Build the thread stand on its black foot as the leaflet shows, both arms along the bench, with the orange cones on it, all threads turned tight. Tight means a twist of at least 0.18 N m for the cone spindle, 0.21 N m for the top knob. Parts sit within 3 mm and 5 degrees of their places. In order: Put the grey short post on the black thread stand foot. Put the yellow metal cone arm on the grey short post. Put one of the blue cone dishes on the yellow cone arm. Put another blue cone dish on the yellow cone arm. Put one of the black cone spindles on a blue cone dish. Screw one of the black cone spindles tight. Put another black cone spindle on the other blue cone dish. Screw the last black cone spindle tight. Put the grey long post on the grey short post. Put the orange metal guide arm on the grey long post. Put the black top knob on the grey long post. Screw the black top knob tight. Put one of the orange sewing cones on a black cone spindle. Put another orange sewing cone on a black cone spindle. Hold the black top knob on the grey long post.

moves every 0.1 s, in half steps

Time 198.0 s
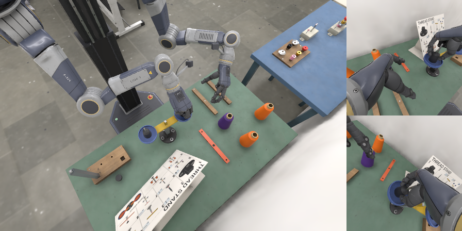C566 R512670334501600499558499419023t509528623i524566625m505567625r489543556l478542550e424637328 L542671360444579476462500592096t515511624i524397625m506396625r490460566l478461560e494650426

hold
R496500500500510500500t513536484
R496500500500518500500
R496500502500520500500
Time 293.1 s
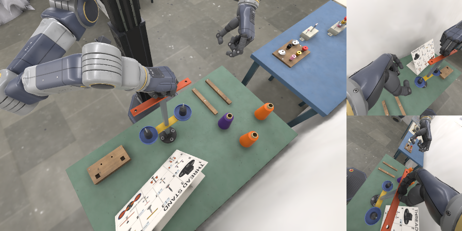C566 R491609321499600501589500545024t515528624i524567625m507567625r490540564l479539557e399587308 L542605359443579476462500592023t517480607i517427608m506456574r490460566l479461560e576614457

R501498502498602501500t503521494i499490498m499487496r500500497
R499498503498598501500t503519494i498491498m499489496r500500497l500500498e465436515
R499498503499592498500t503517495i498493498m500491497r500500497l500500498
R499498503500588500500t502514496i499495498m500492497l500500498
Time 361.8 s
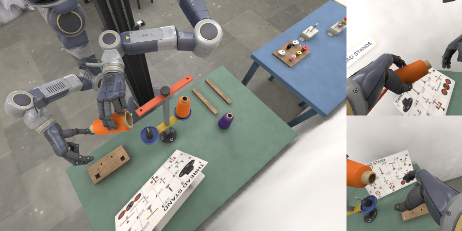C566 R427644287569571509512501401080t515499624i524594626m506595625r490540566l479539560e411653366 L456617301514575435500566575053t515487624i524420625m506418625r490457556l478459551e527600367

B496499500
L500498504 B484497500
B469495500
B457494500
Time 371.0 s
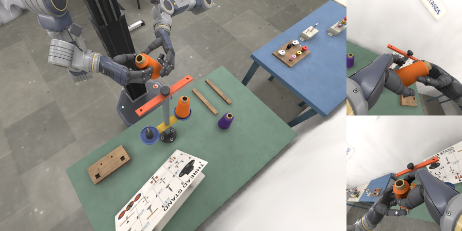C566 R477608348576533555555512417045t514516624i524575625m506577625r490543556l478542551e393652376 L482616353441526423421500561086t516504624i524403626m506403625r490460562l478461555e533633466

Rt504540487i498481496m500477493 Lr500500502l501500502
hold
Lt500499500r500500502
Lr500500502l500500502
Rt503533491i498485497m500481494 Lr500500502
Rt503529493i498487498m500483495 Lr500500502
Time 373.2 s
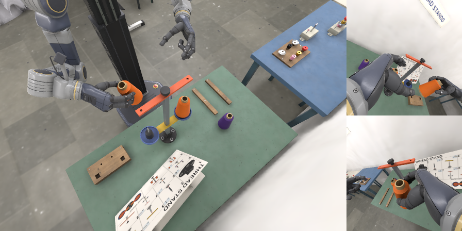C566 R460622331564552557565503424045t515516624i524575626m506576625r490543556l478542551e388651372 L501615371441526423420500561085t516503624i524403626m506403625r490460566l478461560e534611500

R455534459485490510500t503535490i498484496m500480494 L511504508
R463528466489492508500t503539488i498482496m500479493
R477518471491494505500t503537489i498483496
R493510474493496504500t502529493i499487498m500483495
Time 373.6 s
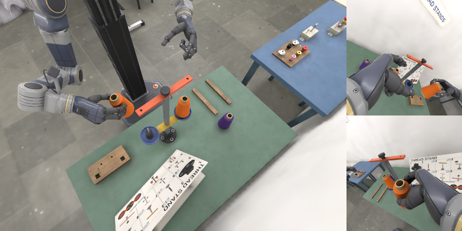C566 R452629322557561556570500429045t515516624i524575626m506576625r490543556l478542551e385649368 L502616372441526423421500561085t516503624i524403626m506403625r490460566l478461560e533609501

R511504474495498503500e486488471
R523500467495498503500
R529498461496498502500i498487497
R531498460496498502500
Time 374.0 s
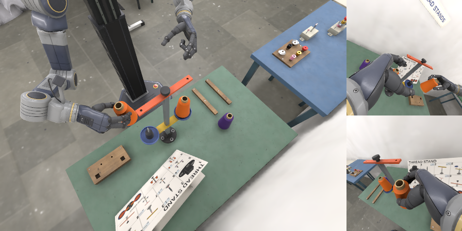C566 R456630315555563555572499430045t515516624i524575626m506576626r490543556l478542551e383646360 L502616372441526423421500561085t516503624i524403626m506403625r490460566l478461560e533609501

R531498460495498503500t503531492i498486497
R532498462495498503500t504535490i498485497m499480494
R532498462496498500500t504539488i498483496m499479493
R530498463496498500500t504541486i498482495m499478492
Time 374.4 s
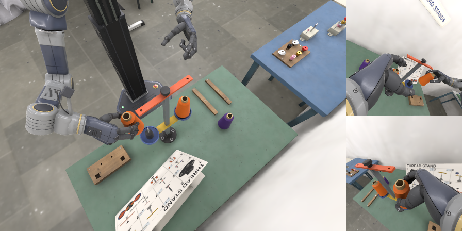C566 R465630304552566554573498432045t515516624i524575626m505576625r490543556l478542551e385641350 L502616372441526423421500561085t516503624i524403626m506403625r490460566l478461560e533609501

R523498471496498502500t503537489i498484496m500480493
R514498481t504540486i498482495m500478492
R507498492t503537488i498483496m500479493
R502498499t502529493i498488498m500483495
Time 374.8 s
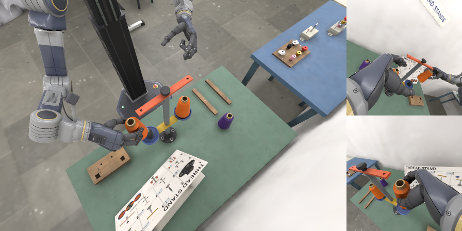C566 R468630300551567554574498433045t515516624i524575625m505576625r490543556l478542551e386638345 L502616372441526423421500561085t516503624i524403626m506403625r490460566l478461560e533609501

hold
R496498502498500501500
hold
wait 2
R499498503t502533491i499485497m500482494 L498500501
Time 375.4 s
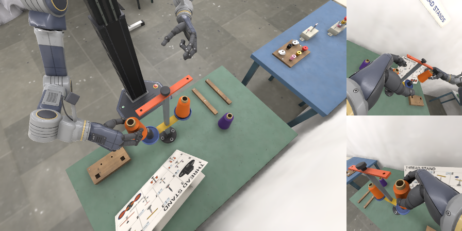C566 R467630300551568553574498433045t515516624i523575625m505576625r490543556l478542551e386638345 L502616372441526423421500561085t516503624i524403626m506403625r490460566l478461560e533609501

Rt503537489i499483496m500480493
Rt503541487i498482496m500478492
hold
hold
R503498505t503537488i498484496m500480493
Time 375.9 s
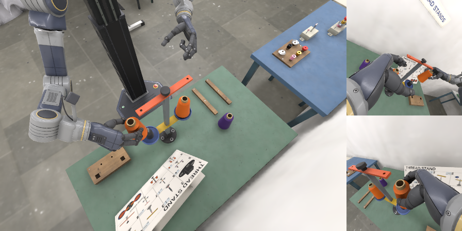C566 R468630300551568553574498433044t514516624i524575625m505576625r490543556l478542551e386638345 L502616371441526423421500561085t516503624i524403626m506403625r490460566l478461560e533609501

R508498511t502529493i499488498m500484495
R518498520498502501500
R523498526
R522498524498500501500e502502504
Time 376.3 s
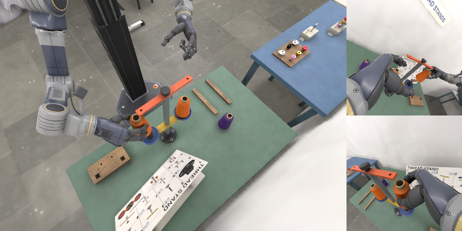C566 R472630304551568552573498432045t514516624i524575626m505576625r490543556l478542551e387639347 L502616372441526423421500561085t516503624i524403626m506403625r490460566l478461560e533609501

R518500520498500501500
R508510511
R501522506
R499536503t502533491i498486497m500481494
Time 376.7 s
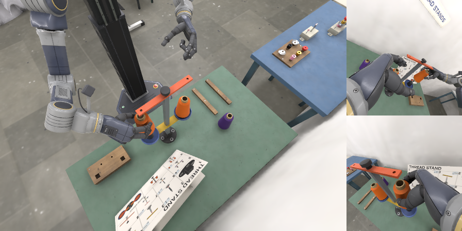C566 R474634306550569552573498432045t514516624i524575626m505576625r490543556l478542551e388640349 L502616372441526423421500561085t516503624i524403626m506403625r490460566l478461560e533609501

R498548501t503537489i498484496m500480493
R498554501t503541487i498482495m500478492
R499556503
R499548503i498482496
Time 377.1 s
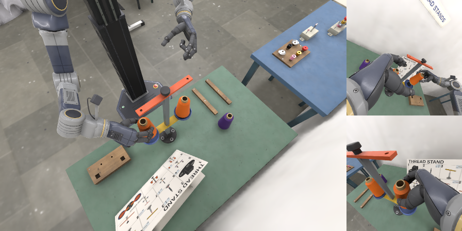C566 R474646306550569552573498432044t514516624i524574625m505576625r490543556l478542551e389644355 L502616372441526423421500561085t516503624i524403626m506403625r490460566l478461560e533609501

R498540501t504538489i498484497m500480493
R497532499t503530493i499489498m500484495
R496528500
R495524498
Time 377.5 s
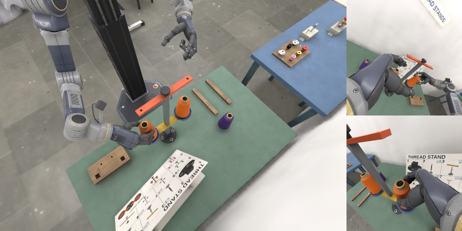C566 R474653306550569552573498432045t514515624i524574625m506576625r490543556l478542551e389646358 L502616372441526423421500561085t516503624i524403626m506403625r490460566l478461560e533609501

R495522498
R496516500
R496512500
Rt503534491i498486497m500482494
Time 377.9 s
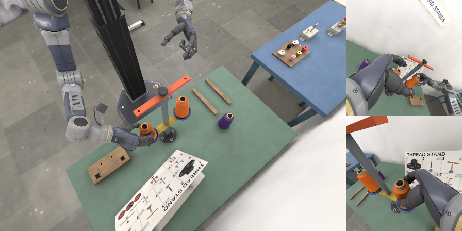C566 R473657306550569552573497432045t515515624i524575625m506576625r490543556l478542551e390647360 L502616372441526423421500561085t516503624i524403626m506403625r490460566l478461560e533609501

Rt503537489i498484496m500480493
R499500503t503541487i497482496m500478493 L498500501
hold
hold
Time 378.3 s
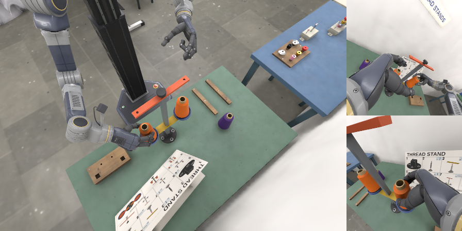C566 R473657306550569552573498432044t515516624i524575625m506576625r490543556l478542551e390647360 L502616371441526423421500561085t516503624i524403626m506403625r490460566l478461560e533609501

hold
Rt503535490i498485497m500481494
Rt502532491i499487497m500482494
R497498504t502529493i499488498m500483495
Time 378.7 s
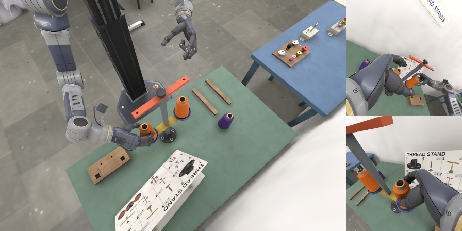C566 R473657306550569552573498432045t515516624i524575625m506576625r490543556l478542551e390647360 L502616372441526423421500561085t516503624i524403626m506403625r490460566l478461560e533609501

R497496506
R495494507e493498499
R495494507
R496496505500500500500
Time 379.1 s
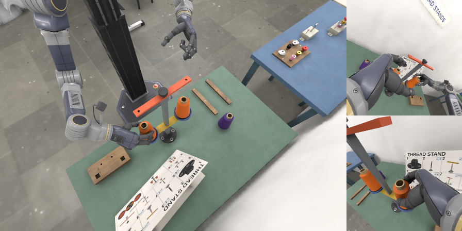C566 R473657307550569552573498432045t515516624i524575626m506576625r490543556l478542551e389647360 L502616372441526423421500561085t516503624i524403626m506403625r490460566l478461560e533609501

hold
R498498501
hold
hold
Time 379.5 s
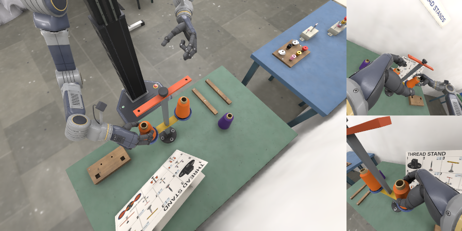C566 R473657307550569552573498432045t515516624i524575626m506576625r490543556l478542551e389647360 L502616371441526423421500561085t516503624i524403626m506403625r490460566l478461560e533609501

hold
R500498500
R504498498
hold
hold
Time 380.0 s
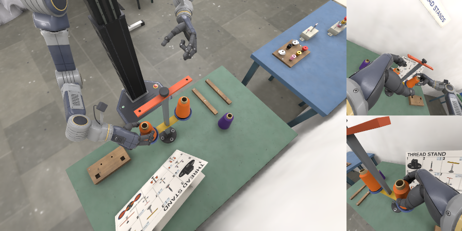C566 R473657307550569552573498432045t515516624i524575626m506576625r490543556l478542551e389646360 L502616372441526423421500561085t516503624i524403626m506403625r490460566l478461560e533609501

R498498501
hold
hold
hold
R498500501
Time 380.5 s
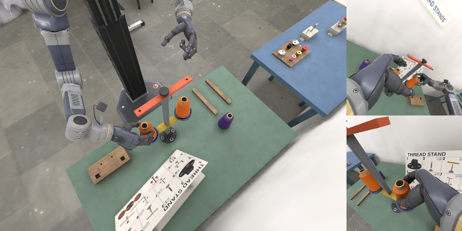C566 R473657306550569552573498432045t515516624i524575626m506576625r490543556l478542551e389646360 L502616372441526423421500561085t516503624i524403626m506403625r490460566l478461560e533609501

hold
R498500501t501523495i499491498m500487496
Rt500508499i499497499m500496499
Rt500499500i500501500m500501500
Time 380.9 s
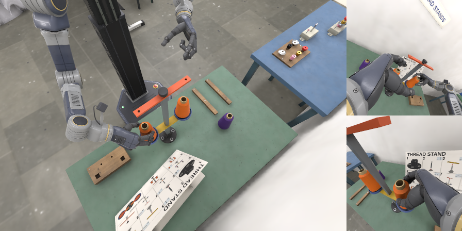C566 R473657306550569552573498432046t515515624i524575625m506577625r490543556l478542551e389646360 L502616371441526423421500561085t516503624i524403626m506403625r490460566l478461560e533609501

Rt500498500i500502500m500502500
Rt500497500i500503500m500503500
Rt500497500i500504500m500504500
Rt500491500i500511500m500511500r500498504l501498503
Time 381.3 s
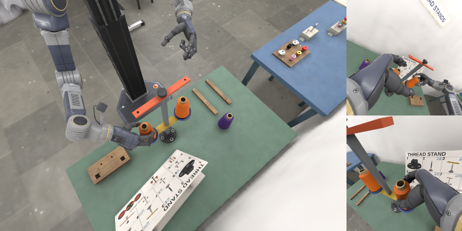C566 R473657306550569552573498432053t515512624i524579625m506580626r490543556l478542551e389646360 L502616372441526423421500561085t516503624i524403626m506403625r490460566l478461560e533609501

Rt500486500i500516500m500515500l500499503
R498500501t500489500m500511500r500498507l500499504
Rr500499504
Rt500499500i499501500r500500504l501498504
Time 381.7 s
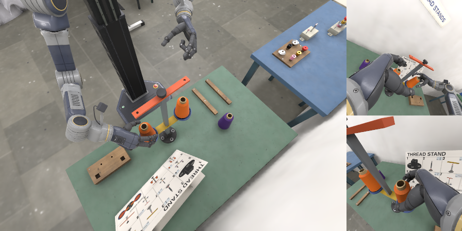C566 R473657306550569552573498432080t515499624i524594626m506594626r490541562l478541555e389646360 L502616371441526423421500561085t516503624i524403626m506403625r490460566l478461560e533609501

Rr500500502
Rr500500502l501499503
Rr500500502
hold
Rr500499501l500500501
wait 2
R498498501
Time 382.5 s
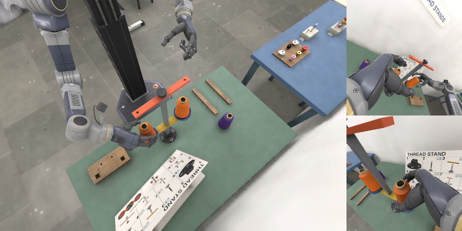C566 R473657306550569552573498432080t515499624i523594626m506594626r490540566l479539560e389646360 L502616372441526423421500561085t516503624i524403626m506403625r490460566l478461560e533609501

hold
hold
R496496500
R494492497
R488484491
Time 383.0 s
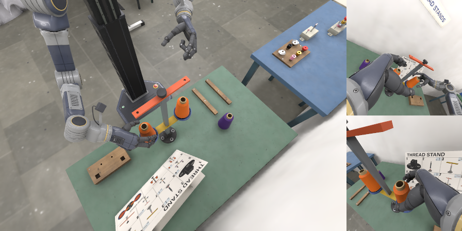C566 R472656306550569552573498432080t515499624i523594626m506594626r490540566l479539560e388646359 L502616372441526423421500561085t516503624i524403626m506403625r490460566l478461560e533609501

R481476483
R473464476
R468456470
R466454466
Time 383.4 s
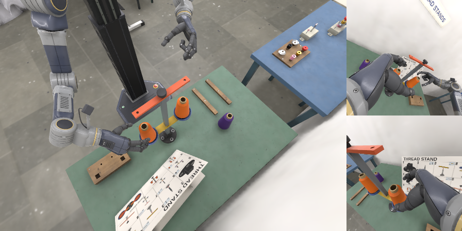C566 R466648299550569552573498432080t515499624i523594626m506594626r490540566l479539560e387643354 L502616371441526423421500561085t516503624i524403626m506403625r490460566l478461560e533609501

R467454468
R468458472
R473464476
R482474485
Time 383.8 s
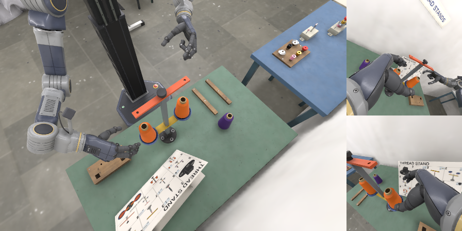C566 R460639293550569552573498432080t515499624i523594626m506594626r490540566l479539560e384638347 L502616371441526423421500561085t516503624i524403626m506403625r490460566l478461560e533609501

R489486492
R495492496
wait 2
R499500503
hold
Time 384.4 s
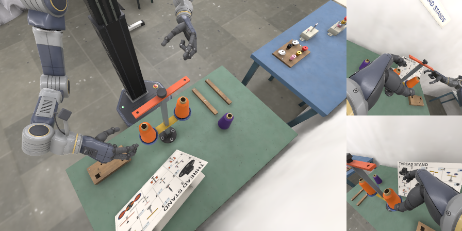C566 R459638292550569552573498432080t515499624i523594626m506594626r490540566l479539560e384637346 L502616371441526423421500561085t516503624i524403626m506403625r490460566l478461560e533609501

hold
L491492496502502499500t499491500i500507500m500509500
L482484487504504495500t499488500i500511500m500512500e542484461
L468470474509504488500t500488500i500510500m500512500e573472421
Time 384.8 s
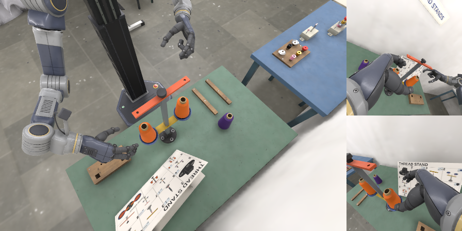C566 R459638292550569552573498432080t515499624i523594626m506594626r490540566l479539560e384637346 L500614369441530425422500562066t515494624i524412626m506413625r490460566l478461560e537608497

L454458461512506484500t500489500i500510500m500512500e590462378
L444450453514508481500t500489500i500510500m500512500e584460342
L443448449517510477500t500491500i500511500m500505500e568442324
L450456450519510476500t500498500i500505500m500504500e548410339
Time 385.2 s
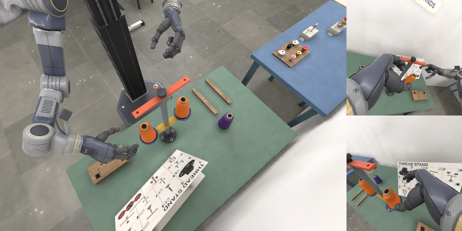C566 R460638292550569552573498432080t515499624i523594626m506594626r490540566l479539560e384637346 L488604359442548434427504568043t515482625i524424626m506424625r490460566l478461560e556597465

L464466451518510474500t500498500i500504500
L482478455520512473500t500495499i500504499m500504499
L498488460521514472500t500499500i500501500m500501500
L507492459521512472500t500499500e487410455
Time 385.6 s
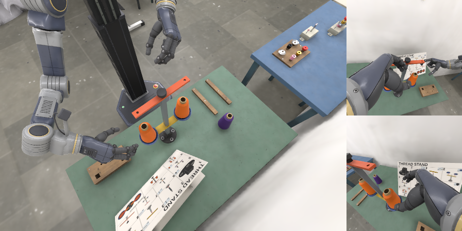C566 R459638292550569552573498432080t515499624i523594626m506594626r490540566l479539560e384637346 L486601349449569449435507575038t515480624i524427626m506427625r490460566l478461560e558574443

L509494458520512473500t500501500i500499500e481420458
L506496458520512473500
L506496458521512472500
L506496458521512472500
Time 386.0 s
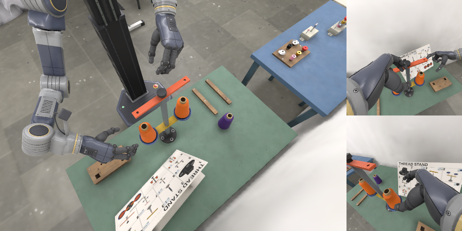C566 R459638292550569552573498432080t515499624i523594626m506594626r490540566l479539560e384637346 L488601340459584464443507582038t515480624i524426625m506426625r490460566l478461560e552558433

L506496458521512472500e474488439
L505496459521512472500e472498436
L505496459521512472500e467496436
L505496459520512471500e464504435
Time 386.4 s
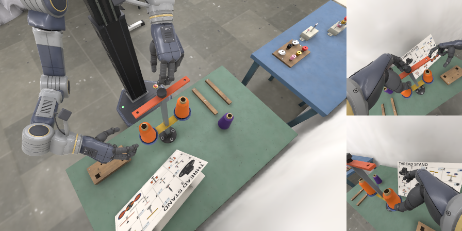C566 R459638292550569552573498432080t515499624i523594626m506594626r490540566l479539560e384637346 L490601330479596485453504588038t515480624i524426625m506426625r490460566l478461560e546555419

L505498459519512472500
L505500463518512474500
L504498470515510478500
L503498480510506485500
